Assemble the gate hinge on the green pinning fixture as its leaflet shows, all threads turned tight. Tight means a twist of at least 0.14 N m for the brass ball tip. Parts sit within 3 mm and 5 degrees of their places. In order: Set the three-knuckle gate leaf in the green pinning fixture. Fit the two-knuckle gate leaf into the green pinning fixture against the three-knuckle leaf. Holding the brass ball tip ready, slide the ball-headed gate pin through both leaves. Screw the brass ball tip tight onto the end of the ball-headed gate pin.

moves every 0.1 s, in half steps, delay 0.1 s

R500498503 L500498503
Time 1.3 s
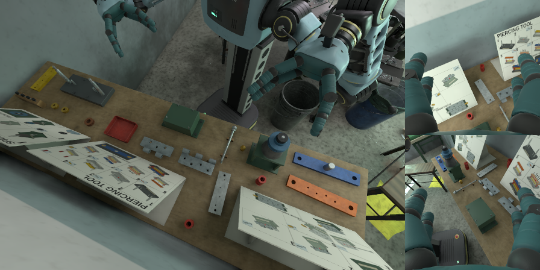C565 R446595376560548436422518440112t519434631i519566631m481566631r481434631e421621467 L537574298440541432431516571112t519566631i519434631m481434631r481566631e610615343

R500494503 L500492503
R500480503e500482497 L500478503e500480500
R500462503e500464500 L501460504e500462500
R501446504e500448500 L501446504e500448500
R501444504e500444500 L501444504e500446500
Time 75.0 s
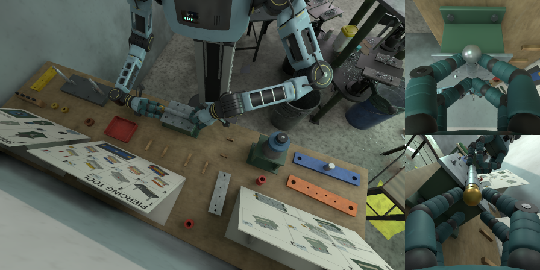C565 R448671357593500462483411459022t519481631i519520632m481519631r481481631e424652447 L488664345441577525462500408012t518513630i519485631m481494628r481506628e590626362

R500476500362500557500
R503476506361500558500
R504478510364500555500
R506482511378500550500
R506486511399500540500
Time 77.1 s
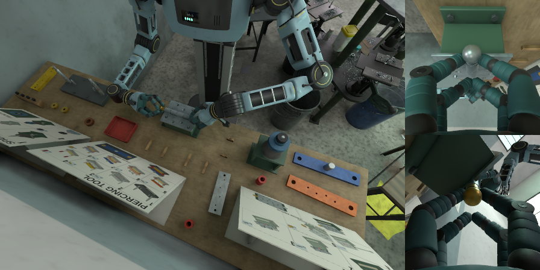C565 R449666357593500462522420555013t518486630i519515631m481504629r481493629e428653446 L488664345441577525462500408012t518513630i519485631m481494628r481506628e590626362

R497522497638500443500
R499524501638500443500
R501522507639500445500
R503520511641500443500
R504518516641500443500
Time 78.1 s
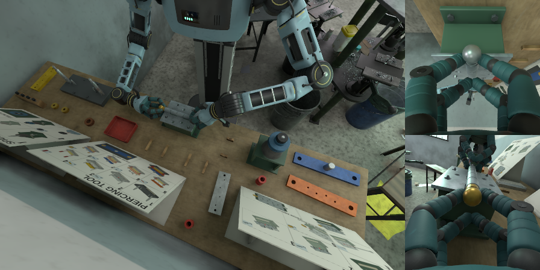C565 R450674360592500462462498408012t518486631i519514631m481504628r481493628e419649452 L488664345441577525462500408012t518513630i519485631m481494628r481506628e590626362

R508490523639500442500
R507486518639500442500
R506482517639500442500
R504478513639500442500
R503476509639500442500
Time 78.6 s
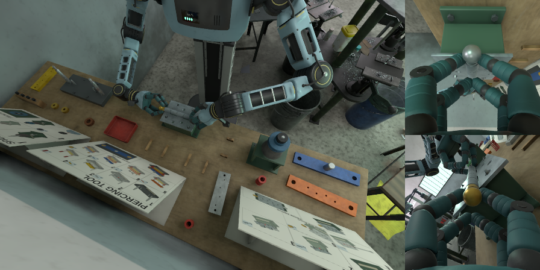C565 R452671364592500462482588457012t518486631i519514631m481504628r481493628e411645456 L488664345441577525462500408012t518513630i519485631m481494628r481506628e590626362

R500474503638500443500 Lt501487495i499521491
R499476499638500443500 Li499521491
R496478493639500442500e445464487 Li499521490
R494480489638500443500 Li499521491
R494484489622500450500 Li499521491
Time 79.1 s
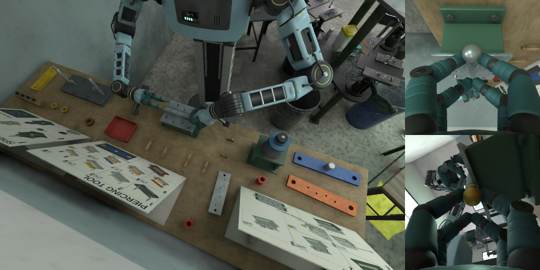C565 R452666364592500462522582553012t518486631i519514631m481504628r481493628e400638455 L488664345441577525462500408012t519513630i519485631m481494628r481506628e590626362

R494488489601500460500 Li499521491
R496494493564500474500 Li499521491
R497496497533500488500 Li499521491
Li499521491
Li499521491
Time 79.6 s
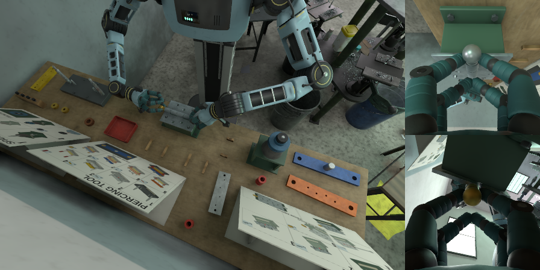C565 R451665362593500462536533587012t518486631i519514631m481504628r481493628e396634453 L488664345441577525462500408012t519513630i519485631m481494628r481506628e590626362

Li499521491
Li499521491
Rt500507498i500489496m500493497r500507497 Li499521491
R500500503497500500500t499500500i500499500m500499500r500499500 Li499521491
R501502504482500507500t500498500i500502500m500502500r500498500 Li499521491
R503502509457500517500t500496500i500504500m500504500r500496500
R506506511426500530500m500504500
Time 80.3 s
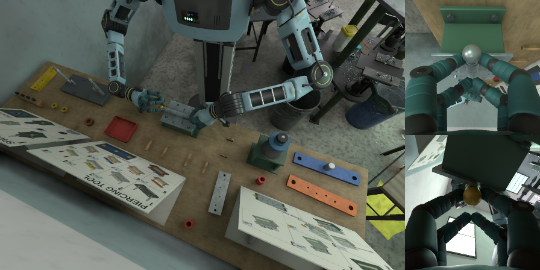C565 R451665362593500462534543584017t518483631i519517632m481506629r481490629e396635453 L488664345441577525462500408012t519513630i519485631m481494628r481506628e590626362

R506510514396500543500t500497500
R507516513375500550500t501500500m500507501r500496501
R506520511365500554500m500509502r500494502
R504522507362500557500m500509502r500494502
R501524504362502557500t500499500r500495501
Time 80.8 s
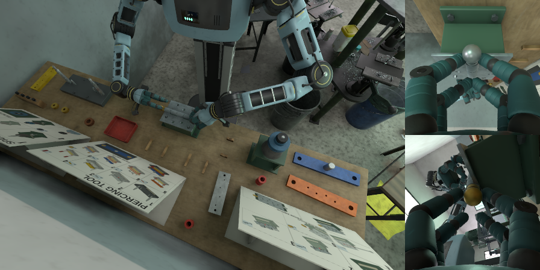C565 R452668364593500462507598518021t519482631i519519631m481515630r481485630e406641457 L488664345441577525462500408012t519513630i519485631m481494628r481506628e590626362

R500524500361502558500t500499500r500497501
R499522493361500555500m500502500
R497520489361500558500
R496516484362500557500m500501500r500499500e531522475
R494512483362500557500
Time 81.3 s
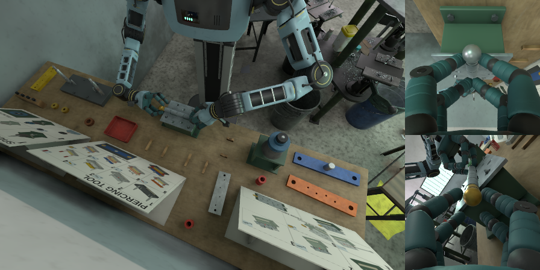C565 R451673363592500462470562427022t519481631i519519631m481519631r481482631e415648454 L488664345441577525462500408012t519513630i519485631m481494628r481506628e590626362

R492508480362500557500
R492502480361500558500
R492496480361500558500
R492490480361500558500
R493488482362500557500
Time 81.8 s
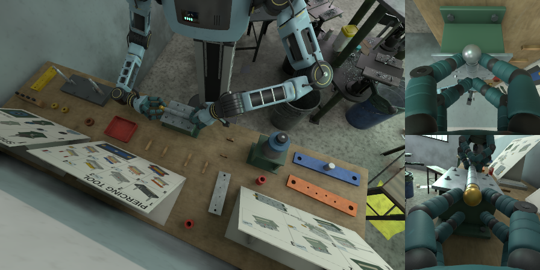C565 R449673359593500462466458416022t519481631i519519631m481519631r481481631e421651449 L488664345441577525462500408012t519513630i519485631m481494628r481506628e590626362

R494484486369500553500
R497484489388500546500
R499486493418500533500
R500492497453500521500
R500496500480500508500
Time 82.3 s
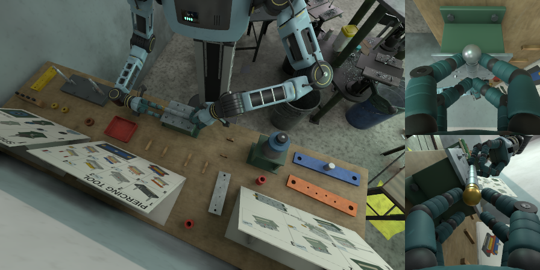C565 R448671356593500462488405470022t519481631i519519631m481519631r481481631e424652446 L488664345441577525462500408012t519513630i519485631m481494628r481506628e590626362

hold
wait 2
Rt500505500i500494500m500496500r500505500 Lt500481491i499530484m500520488r500480488
R500500503 Lt500477488i499534479m500525483r500475483
Ri500494500m500495500 Li499535478
Rt500499500i500499499m500495500r500505500 L500504503
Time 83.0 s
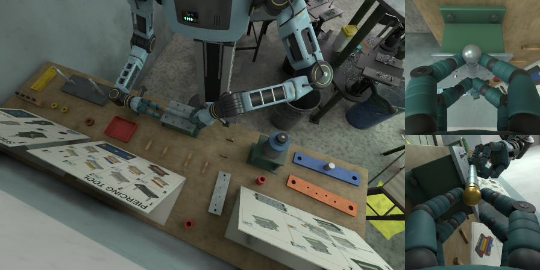C565 R448671356593500462488405472016t519484631i519516632m481516631r481485631e424652446 L488664345441577525462500408011t519513630i519485630m481495628r481505628e590626362

R501500501503500500500i500499499m500496500r500505500 Lr500475483
R501502501509500497500t500505498i500491497m500495498r500505498 L499504504
R501504504530500488500t500516494i500477490m500482491r500518491 L499506504
R501508507555500476500t500523489i500465480m500471482r500528482
R500512511589500463500t500525487i500462476m500471480r500529480
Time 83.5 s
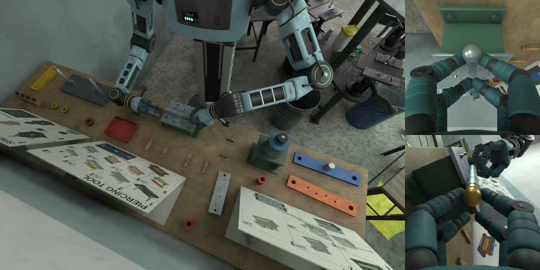C565 R449671356593500462485408463013t519485631i519514631m481506628r481494628e424652446 L488664345441577525462500408011t519513630i519486630m481495628r481505628e590626362

R501514516615500454500m500474482r500526482e477490514 L497506506
R501514521631500447500m500475483e472488520
R501510524636500445500
R501506527639500442500 L497508506
R500500528639500442500
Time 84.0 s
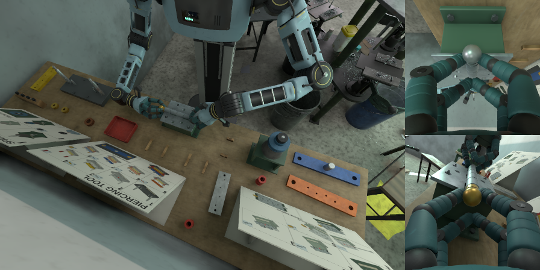C565 R450674359592500462463477410011t519486630i519513631m481505627r481495627e419650451 L488664345441577525462500408011t519513630i519486630m481495628r481505628e590626362

R500494528639500442500 L496508507
R496490527639500442500
R494486525638500440500 L494508506
R493482521638500440500 L493508507
R491478517638500440500
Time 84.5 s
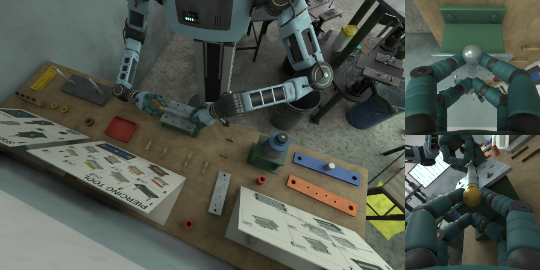C565 R451672364592501462475576441011t519486630i519513631m481505627r481495627e413646456 L488664345441577525462500408011t519513630i519486630m481495628r481505628e590626362

R489476514639500442500e446466511
R486476508639500442500e443462505
R486476503639502442500
R483478497639502442500
R482480496636502445500
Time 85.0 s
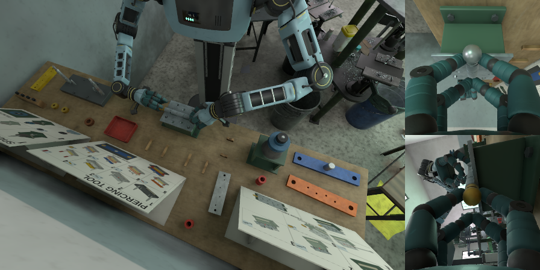C565 R452667364593501463514592536011t518486630i519513631m481505627r481495627e402639456 L488664345441577525462500408011t519513630i519486630m481495628r481505628e590626362

R482484493622502450500
R480488494602502458500
R483494497567502474500
R484496501534502486500
Lt500476488i500533480m500525483
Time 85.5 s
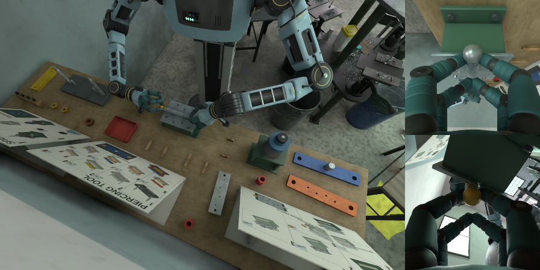C565 R451665362593500463535536587011t518486630i519513631m481505627r481495627e396635453 L488664345441577525462500408011t519514630i519486630m481495628r481505628e590626361

hold
hold
L497498503
hold
hold
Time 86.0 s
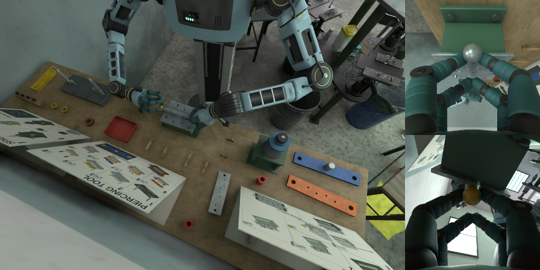C565 R451665362593500463535533587011t519486630i519513631m481505627r481495627e396635453 L488663345441577525462500408009t519512630i519487630m481495628r481505628e590626361

L496506504
Lt500482490i500528482m500524483r500476483
hold
Rt500519491i500471484m500481488r500519488 Lt500486493i500523488m500519488r500481488
R491500503t500507498i500489496m500494497r500506497 Lt500495498i500508497m500506497r500494497
R499500501t500499500i500501500m500503500r500497500 Lt500501500i500499500m500497500r500503500
Rt500497500i500503500m500506500r500494500 Lt500503500i500497500m500494500r500506500
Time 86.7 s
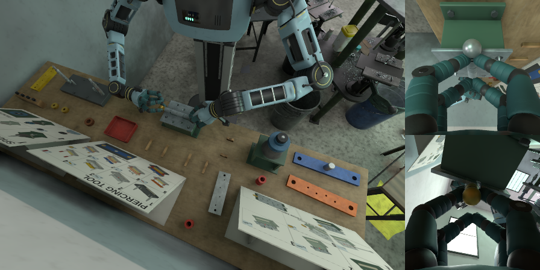C565 R451665362593500462536533587014t519484631i519514632m481506628r481494628e396635453 L487663345441577524462500408003t518509628i519490628m481494628r481506628e590626361

R497500503t500495499i500505499m500507500r500493500 L497510503t500505500i500495500m500493500r500507500
R486498506t500489499i500512499m500515502r500485502 L501498501t500513502i500487502m500485502r500515502
R474494511t500489500i500512499m500515503r500485503 L507480501t501514502i500485502m500485503r500515503
R464488521t500495501i500507500 L517458500t500513502i500486502
R460482531i500502500m500507502r500493502 L530440499t500504501i500496501m500493502
